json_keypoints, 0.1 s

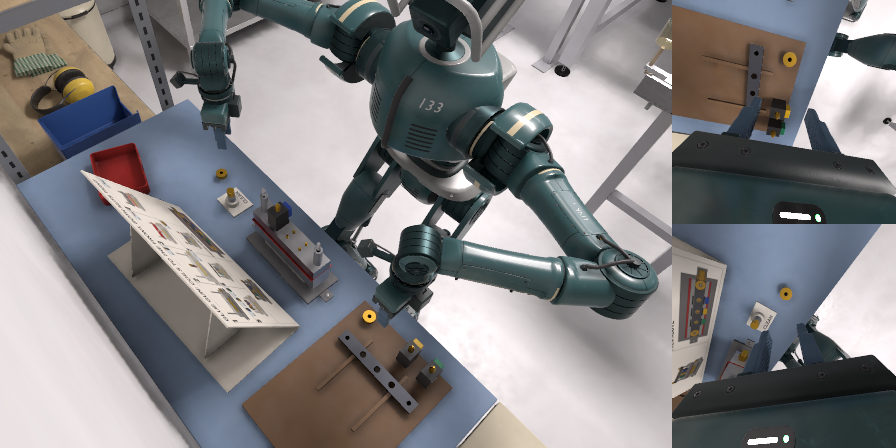R 390 -272 158, 1 0 -100, -72 -69 -1, 36. L 388 272 152, 0 1 -100, -100 -1 0, 62. Base. Camera 759 438 984, -41 -38 -83, -74 67 6
{"right": {"points": [388.4, -271.8, 278.2, 409.7, -252.2, 158.4, 369.4, -291.1, 158.0]}, "left": {"points": [388.1, 270.6, 271.6, 347.5, 271.3, 151.6, 429.1, 271.8, 151.7]}, "base": [0.0, 0.0, 0.000]}

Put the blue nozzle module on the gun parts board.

{"right": {"points": [388.5, -271.9, 278.0, 409.8, -252.3, 158.3, 369.5, -291.1, 157.8]}, "left": {"points": [392.6, 226.9, 298.6, 351.5, 227.5, 178.7, 433.1, 228.1, 178.5]}}
